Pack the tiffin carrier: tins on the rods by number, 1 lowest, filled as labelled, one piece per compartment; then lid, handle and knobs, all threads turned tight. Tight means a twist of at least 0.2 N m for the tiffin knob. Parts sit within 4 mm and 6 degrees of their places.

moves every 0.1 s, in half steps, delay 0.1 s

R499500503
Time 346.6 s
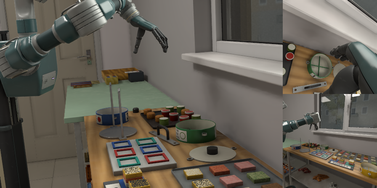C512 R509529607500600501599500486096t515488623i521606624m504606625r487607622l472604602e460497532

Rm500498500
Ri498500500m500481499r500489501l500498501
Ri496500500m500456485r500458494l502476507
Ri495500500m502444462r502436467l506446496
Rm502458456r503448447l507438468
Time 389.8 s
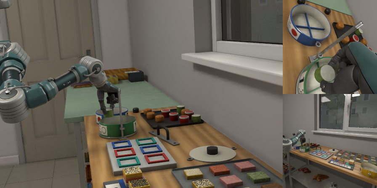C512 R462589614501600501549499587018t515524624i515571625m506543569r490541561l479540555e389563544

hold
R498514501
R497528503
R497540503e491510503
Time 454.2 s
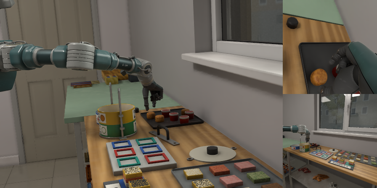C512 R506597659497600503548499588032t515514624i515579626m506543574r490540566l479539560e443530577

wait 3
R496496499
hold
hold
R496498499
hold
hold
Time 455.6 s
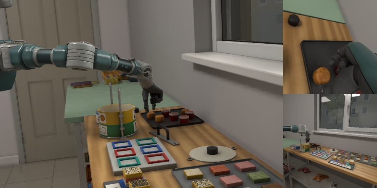C512 R506601658497600502548499588029t515516624i515577626m506543574r490540566l479539560e444529577

R496518499t500504500i501495499m500500499r500500499l500500499
R496510499t499500500i500501500m500500501r500500502l500500501
Ri500501500m500500501r500500501
R498498501
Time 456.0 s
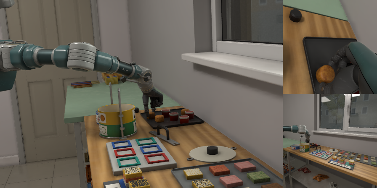C512 R506605658497600502548499588024t515520624i516574625m506543573r490540565l479539559e444530578

Rt500502500i500497500
Rt501505500i500495500
Ri500495500
Rt500504500i500495500
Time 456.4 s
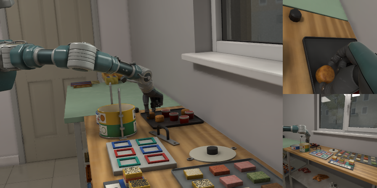C512 R506605658497600502548499588022t515521624i515572626m506543574r490540566l479539559e444530578

Rt500501500i500497500
Rt500503499i500495499m500500498r500501498l500500498
Rt500505499i500494499m500500497r500500497
Rm500500497l501500497
Rm500500497r500500497
Rm500500497l501501498
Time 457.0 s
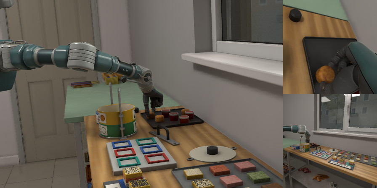C512 R506605658497600503548499588020t515522624i515570626m506544571r490540563l479539557e444530578

Rt500505499r500501498
R496494499
R496480499
R496458499
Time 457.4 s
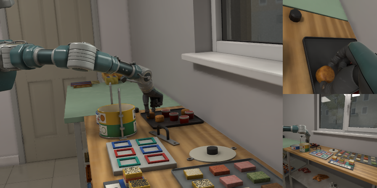C512 R506604658497600502548499588019t515523624i515570626m506544569r490541561l479540555e444530578

R493430498
R487408492
R477396483
R467396472
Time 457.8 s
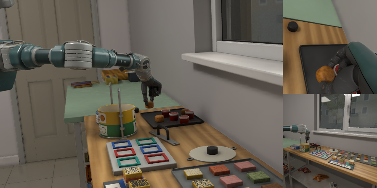C512 R505589657497600503548499588019t515523624i515570626m506543568r490541561l479540555e442528574

R456402460
R447410453500502500500
R438422446e451520447
R432432439e448528449
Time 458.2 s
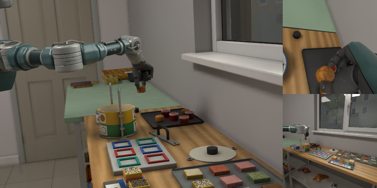C512 R495569648498600503548499587019t515523624i515570626m506543568r490541561l479540555e435529564

R428438434e446532451
R428438434
R425444433498500501500
R425448431498502501500
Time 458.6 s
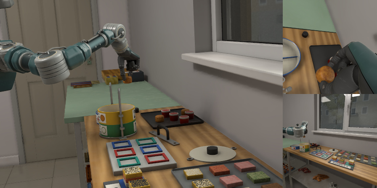C512 R479555632498600503549499587019t515523624i515570626m506543568r490541561l479540555e420536551

R422466430e436536463
R422492430e425542463
R434536441e420542467
R452574455e417538470
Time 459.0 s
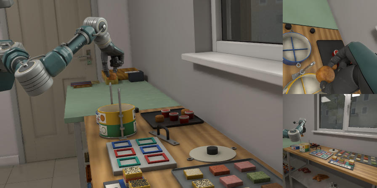C512 R465552619499600502550499587018t515523624i515570626m506543568r490541561l479540555e410542545

R472596476e431530480
R487596492e449522488
R496576499e468514492
R501550502e484508497
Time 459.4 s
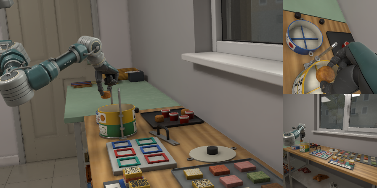C512 R460571614498600502549499587018t515523624i515570626m506543568r490541561l479540555e395549540

R499524503
hold
hold
hold
hold
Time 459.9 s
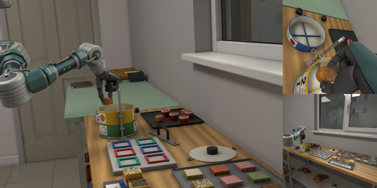C512 R461576614498600502549499587018t515523624i515570626m506543568r490541561l479540555e393550540

R501500502
hold
R501500502
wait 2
R499500503
R499502503
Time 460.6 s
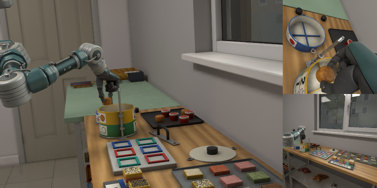C512 R461576614498600502549499587018t515523624i515570626m506543568r490541561l479540555e393549540

R501514504
R501528504501500502500
R501540504
R499544503e492512501
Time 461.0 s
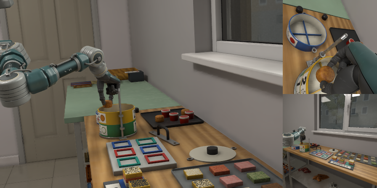C512 R462581615497600502549500587018t515523624i515570626m506543568r490541561l479540555e393549540

R498542501
R499536503
R497526503
R499518503t500503500i501497499
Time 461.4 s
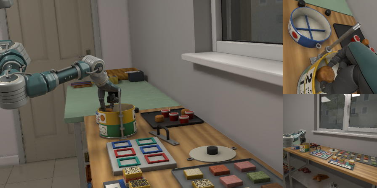C512 R462589615497600502549500587018t515523624i515570626m506543568r490541561l479540555e391551540

Rt500501500i500499500
Rt500499500i500501500
Rt500499500i500502500
Rt500498500i500502500
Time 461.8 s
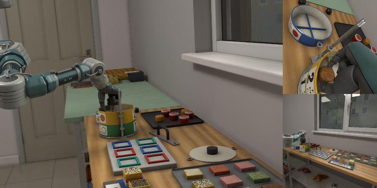C512 R462590615497600502549500587020t515522624i515571626m506543568r490541561l479540555e391551540

Rt500497500i500503500
Rt500495500i500505500m500500501r500500501l500500501
Rt500496500m500500503r500500502l500500502
Rt500498500m500500504
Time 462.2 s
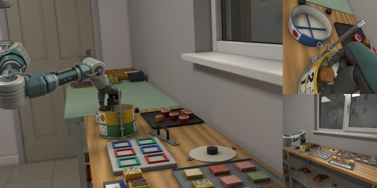C512 R462590615497600502549499587026t515519624i515575626m506543569r490541562l479540556e391551540

Rm500500504r500500502l500500502
Rm500500503r500500502
Rr500500502
Rr500500502l500499501
hold
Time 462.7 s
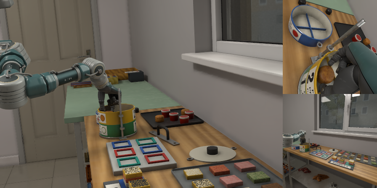C512 R462590615497600502549499587028t515517624i515577626m506543574r490541565l479540559e391551540

Rr500499501
R498496501l500500501
R498482501
R501464502t500497500i500502500
R512440510499504498500i500503500e525492506
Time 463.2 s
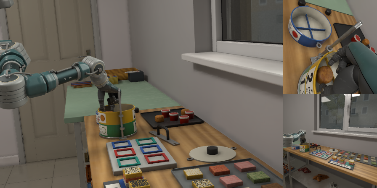C512 R462588615497600502550499587028t515517624i515577626m506543574r490540566l478539560e391551540

R529428517499506498500e546488511
R558442530500510500500e573478521
R581468541498514501500e586468527
R594486549497516499500e588464532
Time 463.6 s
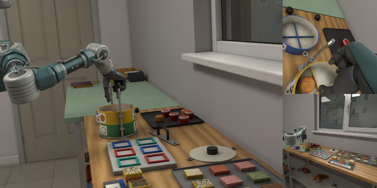C512 R473575620497600502555500583032t515515624i515579626m506543574r490540566l478539560e405546544

R596494549499518496500e584464538
R596496549499518496500
R593498547499518496500
R593508547499518496500
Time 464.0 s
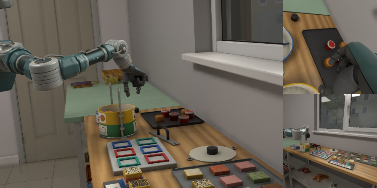C512 R491574629498600502564500577032t514515624i515579626m506543574r490540566l478539560e418540550

R592520544499516496500
R582542539499514498500
R569562533499514498500
R549580523499510496500
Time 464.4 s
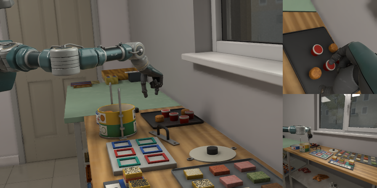C512 R509580639499600501572500569032t514515624i515579626m506543574r490540566l478539560e433531562

R528584513499506496500
R510570503
R501546497
R497522499
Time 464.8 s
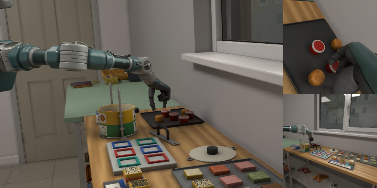C512 R516596642500600500575500566032t514515624i515579626m506543574r490540566l478539560e439529570

hold
hold
R496498499
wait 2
R496498499
R495498498
hold
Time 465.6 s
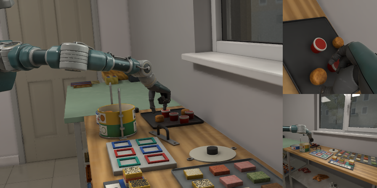C512 R516597641501600500575499566032t514515624i515579626m506543574r490540566l478539560e439529570

hold
hold
R495508504
R495518504t501503500i500497500
R495524504t501504500
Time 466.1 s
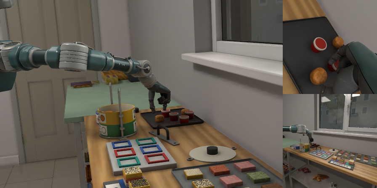C512 R515599642500600500575499566032t515515624i515579626m506543574r490540566l478539560e439529570

R496524501t500505500i500495500m500500498r500501498l501500498
R496522499t500501500i500499500m500500501r500501500l501500500
R496518499t500504500i500495500m500500499r500500499l500500499
R496510499t500499500i500500499m500500501r500500501l500500501
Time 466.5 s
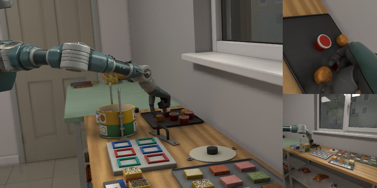C512 R515603642501600500575499566026t515519624i515575626m506543573r490541565l479539559e440529571

Ri500501500
Ri500502500
Rt500502500i500498500
Rt500505500i500495500
hold
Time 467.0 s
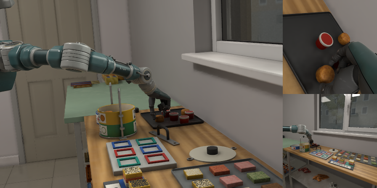C512 R515605642501600500575499566025t515519624i515574625m506543574r490540566l479539560e440529571

Rt500504500i500496500
Rt500499500i500499500
Rt500503499i500496499m500500499r500500498l500500499
Rm500500497r500500497l500500497
Rt500505499i500496499
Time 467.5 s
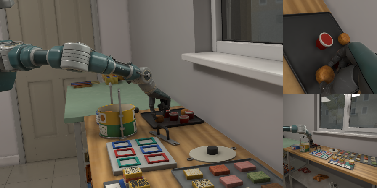C512 R515605642501600500575499566021t515521624i515572625m506543574r490540566l479539559e440529571

Rm500500497r500500497
Rm500500497l500501498
Rr499501498
R496496501
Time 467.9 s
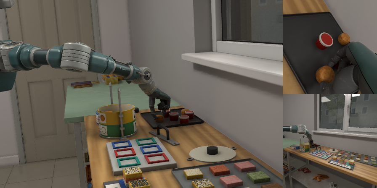C512 R515605642501600500575499566020t515522624i515571625m506543569r490540562l478540556e440529571

R496480501
R496458499
R492428494502504499500
R483408489500510500500
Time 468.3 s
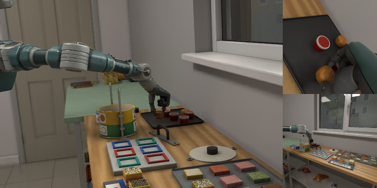C512 R515599642501600500575499566019t515523624i515571625m506543569r490541561l478540555e439529570

R469404479500520500500
R456414467500528500500e459516457
R447438459501536502500e457526458
R442458457501538502500
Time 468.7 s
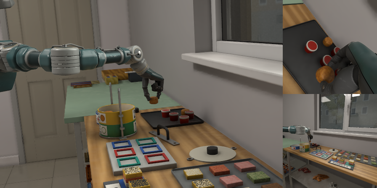C512 R507579635501600501587499550019t515523624i515571625m506543569r490541561l478540555e430533560

R442470457500540500500
R441472455498540501500
R442472457499538503500
R442474457501538502500
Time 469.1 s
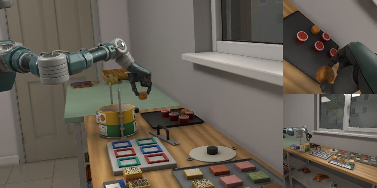C512 R497574627501600501596499527019t515523624i515571625m506543569r490541561l478540555e424536554

R442474457500540500500e467522480
R441472455498540501500
R442472457499538503500
R442474457499538503500
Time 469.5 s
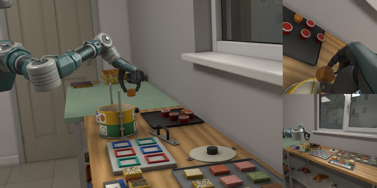C512 R485568617501600501600499499019t515523624i515571625m506543569r490541561l478540555e417540549

R442474457499538503500
R442474457499540503500e480514490
R442482457501540502500e474510488
R445498458501538502500e465494480
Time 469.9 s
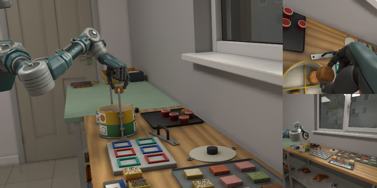C512 R473563607501600501595500470019t515523624i515571625m506543569r490541561l478540555e411543546

R454534466499530503500e457474475
R464564477499522503500e458478479
R478566487499514503500
R492548496
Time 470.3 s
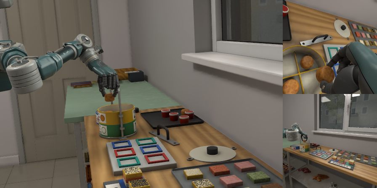C512 R465571601500600501587501451019t515523624i515571625m506543569r490541561l478540555e403540542

R498524501
R499508503
hold
hold
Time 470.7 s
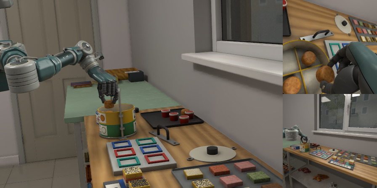C512 R465576600500600501587501450019t515523624i515571625m506543569r490541561l478540555e401539541

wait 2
R501498502
R501500504
hold
R499500503499500498500
hold
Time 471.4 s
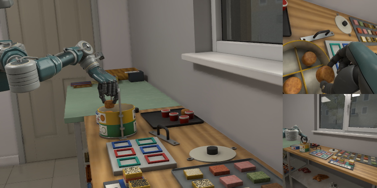C512 R465576601499600501587501450019t515523624i515571625m506543569r490541561l478540555e402539541

hold
R499512503
R501528502
R500540500
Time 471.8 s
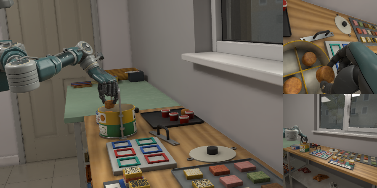C512 R465577601500600501587500450019t515523624i515571625m506543569r490541561l478540555e402539541

R498544501
R498540501e496504499
R498534501
R499526503
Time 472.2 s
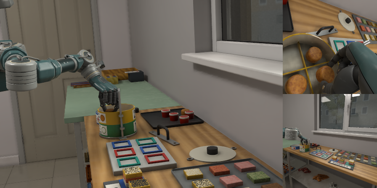C512 R465586600500600500587500450019t515523624i515571625m506543569r490541561l478540555e401539541

R498518501t500502500
Rt500501500i500499500
Rt500499500i500501500
Rt500499500i500502500
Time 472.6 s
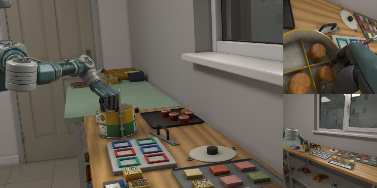C512 R465590600500600501587500450019t515523624i515571625m506543569r490541561l478540555e401538541

Rt500498500i500502500
Rt500497500i500503500
Rt500497500m500500501r500500501l500500501
Rt500497500i500503500m500500503r500500502l500499502
